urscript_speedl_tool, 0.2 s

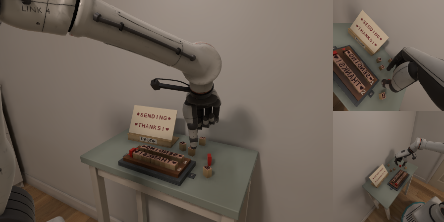R 82 321 634, 1 100 -1, 18 1 98, 22, tips 21 36 177, 22 97 178, 9 62 105, -14 57 94, -31 55 85. Base. Camera 1238, -1 33 94, 100 3 0

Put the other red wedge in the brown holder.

speedl(in_tool([-0.170, 0.018, 0.052, -0.02, 0.02, -0.28]), a=5)
rq_move(214)
set_thumb([0.000, 0.000, 0.000])
set_index([0.000, 0.000, 0.000])
set_middle([0.000, 0.000, 0.000])
set_ring([0.000, 0.000, 0.000])
set_little([0.000, 0.000, 0.000])
set_base([0.000, 0.000, 0.00])
